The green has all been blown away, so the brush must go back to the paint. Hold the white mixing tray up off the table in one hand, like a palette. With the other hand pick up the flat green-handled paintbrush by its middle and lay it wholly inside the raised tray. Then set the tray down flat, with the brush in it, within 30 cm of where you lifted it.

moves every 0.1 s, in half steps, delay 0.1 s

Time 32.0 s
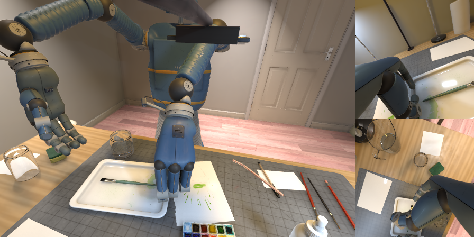C527 R421567354577546456460589523078t582532692i537637701m506633698r478639693e414474481 L494603340487598487495512599008t529449677i532401678m511430620r482436606e546491471

Rt501501500 L543474578502500513500i500500501
L551476593502502511500
L558476604504502512500
R503496505 L562478610505500510500
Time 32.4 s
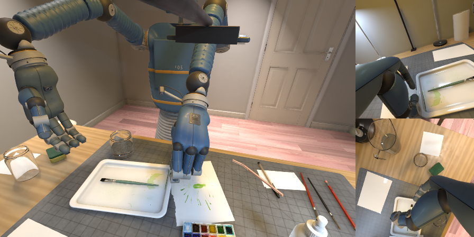C527 R421567354578545457461589523077t583532692i537637701m506633698r478639693e414475481 L503597353477596486494513599007t529449676i532401679m511430620r482436606e539470480

L561482605505500510500
R501496504 L549492586506500506500
L534498562507500504500e539474496
L515504537e553486482
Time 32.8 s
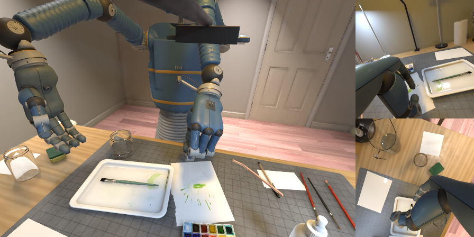C527 R421566354578545457461589523077t583532692i537637701m506633698r478639693e414475481 L512593366472595485493514599007t529449676i532401679m511430620r482436606e530462488

R503498503 L506506521
hold
hold
R503494505
